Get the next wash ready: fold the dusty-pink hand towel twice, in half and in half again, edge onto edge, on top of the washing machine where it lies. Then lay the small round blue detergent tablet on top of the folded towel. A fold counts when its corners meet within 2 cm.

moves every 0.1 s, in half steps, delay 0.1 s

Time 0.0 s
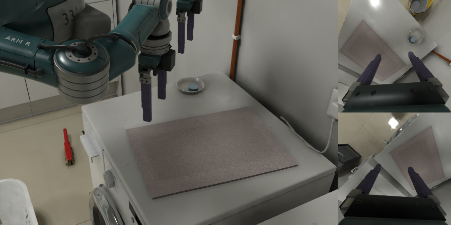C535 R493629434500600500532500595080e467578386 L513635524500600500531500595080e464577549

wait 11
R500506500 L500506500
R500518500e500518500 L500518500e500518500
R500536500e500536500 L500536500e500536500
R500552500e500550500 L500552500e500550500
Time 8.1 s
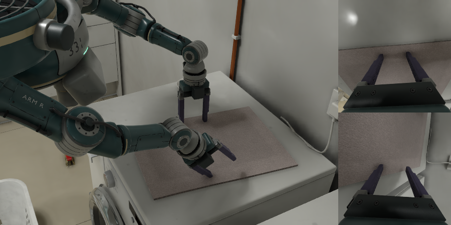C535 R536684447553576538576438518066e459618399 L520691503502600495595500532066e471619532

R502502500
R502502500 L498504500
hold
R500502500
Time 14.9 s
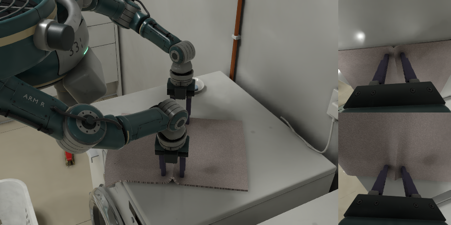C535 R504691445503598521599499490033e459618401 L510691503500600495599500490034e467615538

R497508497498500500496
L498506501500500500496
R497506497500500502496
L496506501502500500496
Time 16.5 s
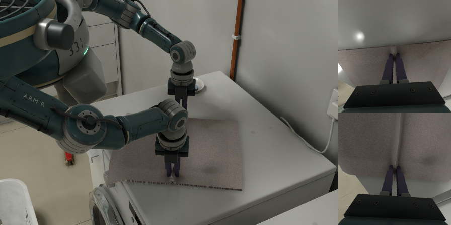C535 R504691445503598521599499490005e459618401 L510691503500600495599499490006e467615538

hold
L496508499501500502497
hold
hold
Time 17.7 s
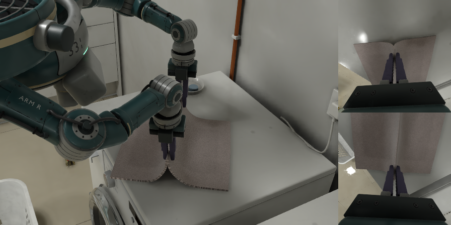C535 R500670445505598520598499482005e461614392 L511670503499600495598500482005e470605542

R470404505500518502500e509482488 L509404496500518500500
R468408507500520502500e508482492 L509408496500522500500
R465416508500524500500e512472491 L510416494500524500500
R463426510500526500500e517458490 L512424493500526502500
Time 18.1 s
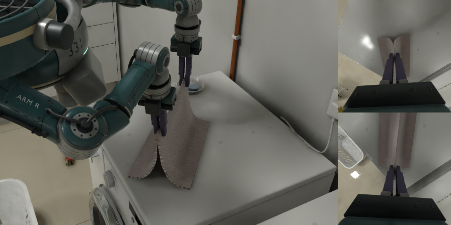C535 R495654446507598520596499471005e462611390 L512654503499600495596500471005e472601543

R465444508500524502500e515458489 L511444490500524502500e526486488
R470460507501520502500e512464493 L508460492500520500500e520482492
R482480506501512502500e507480496 L505480497500512500500e509486498
hold
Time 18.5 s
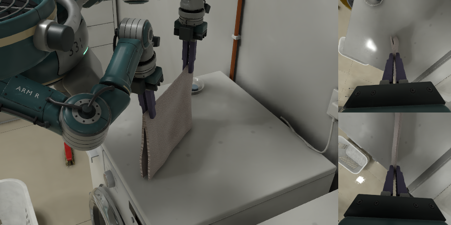C535 R489643448510598519590499457005e465603387 L514643501498600496590500456005e477597540

R500500502500502500500
R500500500
hold
hold
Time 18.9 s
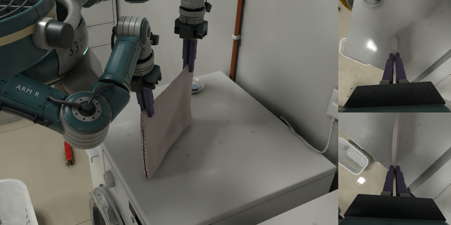C535 R488643448510598518590499456005e465603387 L514643501497600495590500456005e477597540

hold
hold
hold
hold
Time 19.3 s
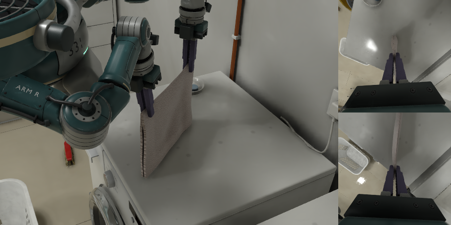C535 R488643448510598519590499456005e465603387 L514643501497600495590500456005e477597540

hold
hold
hold
hold
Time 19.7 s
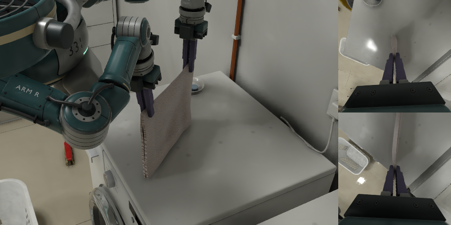C535 R488643448510598519590499456005e465603387 L514643501497600495590500456005e477597540

hold
hold
hold
hold
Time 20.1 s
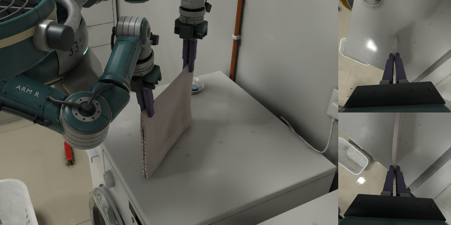C535 R488643448510598519590499456005e465603387 L514643501497600495590500456005e477597540

hold
hold
hold
hold
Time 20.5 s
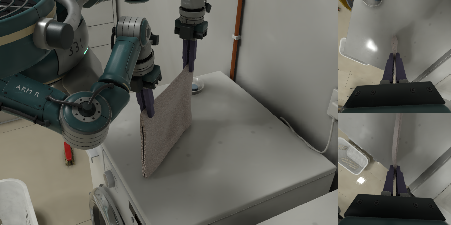C535 R488643448510598519590499456005e465603387 L514643501497600495590500456005e477597540

hold
hold
hold
hold
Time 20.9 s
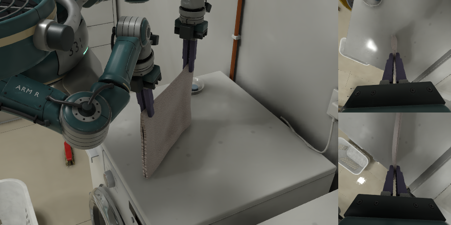C535 R488643448510598519590499456005e465603387 L514643501497600495590500456005e477597540

hold
R514508495 L514508495
R529518488 L529518488500500498500
R549526477 L548528479e530516468
R561530469499502498500 L560530471499500494500
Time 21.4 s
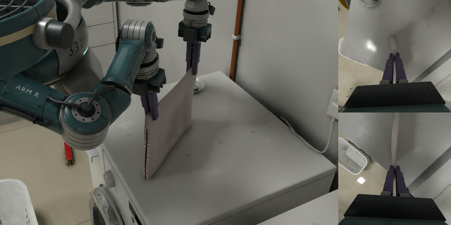C535 R493646446509598518590500456005e465603387 L519646499498600496590500456005e480600537

R572530466496502493500 L572530466498500491500
R577532463495502488500 L577530463495500486500
R575536462494502484500 L577536463494500484500
R572544464492502482500 L574544464492500482500
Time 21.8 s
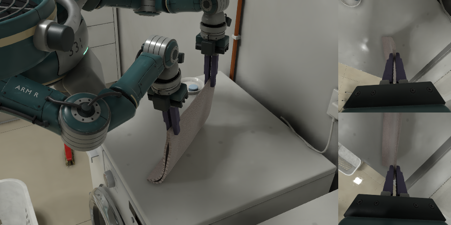C535 R508652439515598515589493455005e465603386 L534652492504600493590493456005e487604528

R569552467491502479500 L569552467491500479500
R567558469489502479500 L567558469489500477500
R563560470489502477500 L565562470489500477500
R560562471489502477500 L563564470491500479500
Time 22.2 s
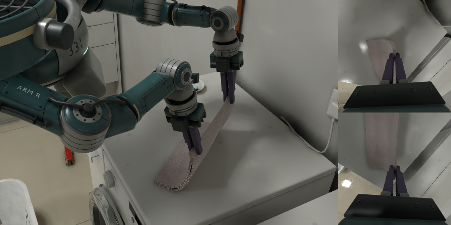C535 R521663432528596509587479455005e464605388 L547663486517598487588479457005e488608521

R558566473489502477500 L558566471490498481500
R554564474491502477500 L554566474492498482500
R544558478492502480500 L546558480494500484500
R535546484493502484500 L537546484495500488500
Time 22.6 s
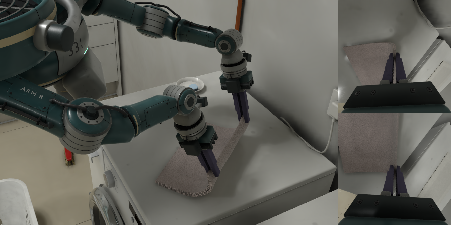C535 R531676427541591502582464456005e463610393 L557676480527594482585467459005e490613513

R522526493 L523526491
R509510498497500495500 L511510496499498496500
hold
R500500500
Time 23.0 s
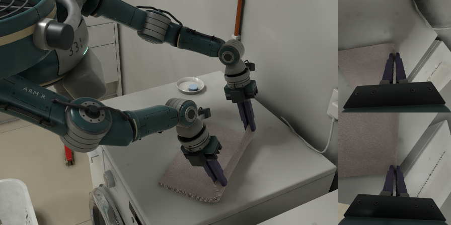C535 R534679426545589500580460456005e463611395 L560679479530593481584464460005e490614509

hold
hold
hold
R486490509499502498500 L486492507497500495500
R469480517497502493500 L472482516494502490500
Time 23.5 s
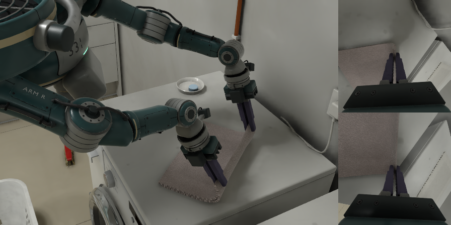C535 R533678426545589500580460456005e463611395 L559678479531593480584463460005e489614511

R448474527496502491500 L452476528493502486500
R435476532497502493500 L439474533491502486500
R425486538499502498500 L427484538493502486500
R420500541501502502500 L420500541493500488500
